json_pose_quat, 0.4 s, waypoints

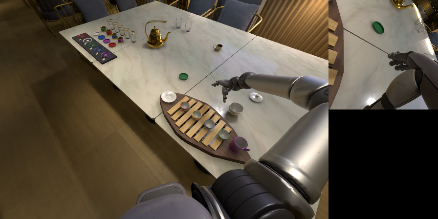R 516 -448 131, 0 0 -100, 100 0 0, 81, tips 13 -20 99, 20 106 95, 3 103 103, -12 101 98. Base. Head -15 55. Camera 120 -23 674, 55 -15 -82, -26 -97 0
{"arm": {"position": [0.516, -0.448, 0.131], "rotation": [0.003, -0.706, -0.708, 0.001], "gripper": 0.081, "thumb": [0.013, -0.020, 0.099], "index": [0.020, 0.106, 0.095], "middle": [0.003, 0.103, 0.103], "ring": [-0.012, 0.101, 0.098]}, "base": [0.000, 0.000, 0.000], "head": [-0.262, 0.958]}

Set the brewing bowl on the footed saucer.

{"arm": {"position": [0.515, -0.447, 0.132], "rotation": [0.002, -0.706, -0.709, 0.001]}, "base": [-0.014, -0.041, -0.118]}
